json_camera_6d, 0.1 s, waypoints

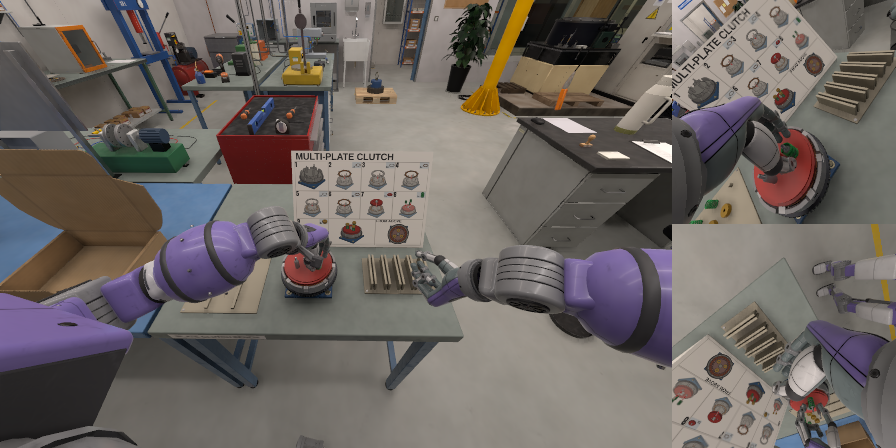R 186 91 500, -38 -38 85, -3 92 40, 14, tips 14 23 124, 24 50 125, 7 52 125, -10 43 56. L -47 91 572, 0 71 70, -43 63 -64, 33, tips 15 -23 124, 24 -71 125, 6 -71 126, -10 -41 66. Base. Head 14 45. Camera 1437, 0 -71 -70
{"right": {"position": [0.186, 0.091, 0.500], "rotation": [0.925, -0.124, 0.359, -0.031, 0.918, 0.396], "gripper": 0.014, "thumb": [0.014, 0.023, 0.124], "index": [0.024, 0.050, 0.125], "middle": [0.007, 0.052, 0.125], "ring": [-0.010, 0.043, 0.056]}, "left": {"position": [-0.047, 0.091, 0.572], "rotation": [0.904, 0.303, -0.303, -0.429, 0.634, -0.643], "gripper": 0.033, "thumb": [0.015, -0.023, 0.124], "index": [0.024, -0.071, 0.125], "middle": [0.006, -0.071, 0.126], "ring": [-0.010, -0.041, 0.066]}, "base": [0.000, 0.000, 0.000], "head": [0.240, 0.779]}

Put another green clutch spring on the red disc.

{"right": {"position": [0.185, 0.091, 0.500], "rotation": [0.924, -0.137, 0.356, -0.018, 0.917, 0.399], "gripper": 0.014, "thumb": [0.013, 0.023, 0.124], "index": [0.024, 0.050, 0.126], "middle": [0.007, 0.052, 0.125], "ring": [-0.010, 0.042, 0.057]}, "left": {"position": [-0.049, 0.081, 0.564], "rotation": [0.900, 0.308, -0.308, -0.436, 0.632, -0.641], "gripper": 0.033, "thumb": [0.015, -0.023, 0.124], "index": [0.024, -0.070, 0.125], "middle": [0.006, -0.071, 0.126], "ring": [-0.010, -0.041, 0.066]}, "base": [0.000, 0.000, 0.000], "head": [0.241, 0.769]}
